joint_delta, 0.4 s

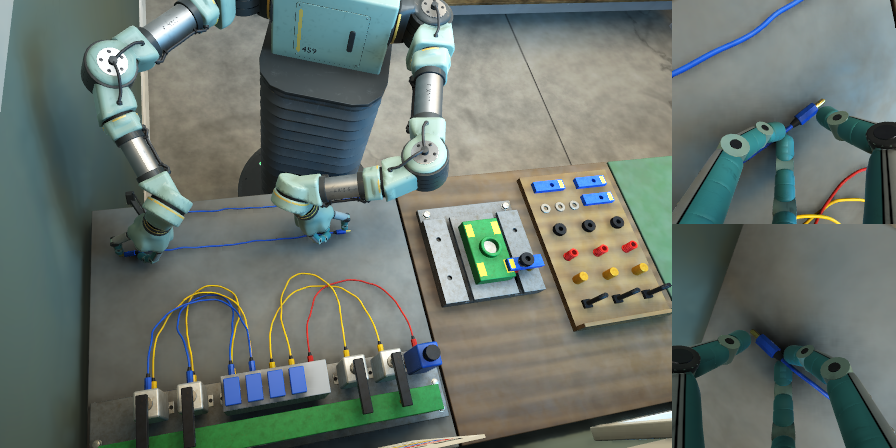R joints 96 34 -122 81 103 -89 -30, 594 -349 20, 13 -40 -91, -28 86 -42, 25, tips 0 -43 146, 8 4 148, -8 4 148. L joints 88 8 -108 88 132 -119 47, 457 78 20, -12 40 -91, -27 87 42, 23, tips 0 43 147, 7 -3 148, -7 -3 148. Torso joints 370. Base. Camera 979 19 1134, -44 6 -90, -13 98 13

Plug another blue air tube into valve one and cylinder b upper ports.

R489432458540442363695481t500507500i496498498m506497499 L517364384330666380512479t500492500i493504499m507503499 B500500500
